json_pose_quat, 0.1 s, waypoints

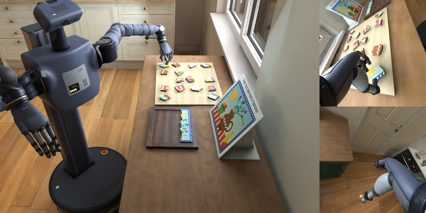R 420 -320 313, 0 0 -100, 100 0 0, 96, tips 15 -12 123, 21 106 124, 4 106 125, -13 107 122, -28 104 102. L 54 716 36, 0 -1 -100, -91 42 0, 31, tips 16 -15 108, 16 -79 108, 6 -44 74, -10 -40 66, -22 -39 60. Base. Camera 1071 -532 891, -51 60 -61, 77 64 -1
{"right": {"position": [0.420, -0.320, 0.313], "rotation": [0.000, -0.707, -0.707, 0.000], "gripper": 0.096, "thumb": [0.015, -0.012, 0.123], "index": [0.021, 0.106, 0.124], "middle": [0.004, 0.106, 0.125], "ring": [-0.013, 0.107, 0.122], "little": [-0.028, 0.104, 0.102]}, "left": {"position": [0.054, 0.716, 0.036], "rotation": [0.003, 0.539, -0.842, 0.003], "gripper": 0.031, "thumb": [0.016, -0.015, 0.108], "index": [0.016, -0.079, 0.108], "middle": [0.006, -0.044, 0.074], "ring": [-0.010, -0.040, 0.066], "little": [-0.022, -0.039, 0.060]}, "base": [0.000, 0.000, 0.000]}

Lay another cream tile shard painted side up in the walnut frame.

{"left": {"position": [0.055, 0.716, 0.031], "rotation": [0.004, 0.540, -0.842, 0.002], "thumb": [0.016, -0.015, 0.107], "little": [-0.021, -0.038, 0.059]}, "base": [0.000, 0.000, -0.001]}
